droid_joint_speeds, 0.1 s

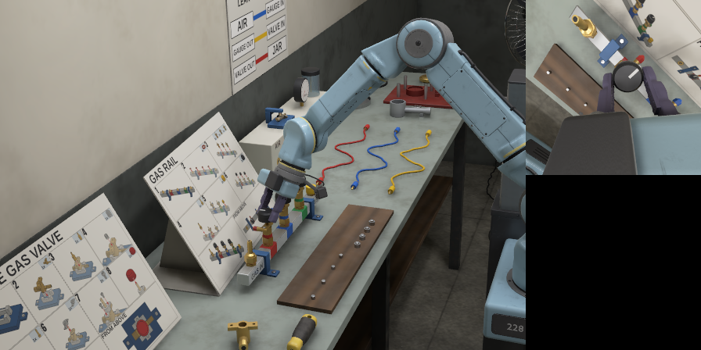R joints 111 42 23 98 13 34 -88, 88 -588 124, 41 -28 -87, -56 -83 0, 36. Torso joints 530. Base. Camera 1588 69 925, -84 -38 -39, -39 92 -5

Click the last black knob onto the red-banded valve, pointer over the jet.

[-0.01, 0.00, -0.01, -0.01, -0.01, 0.02, 0.01, 0.34, 0.000, 0.000, 0.000, 0.00]
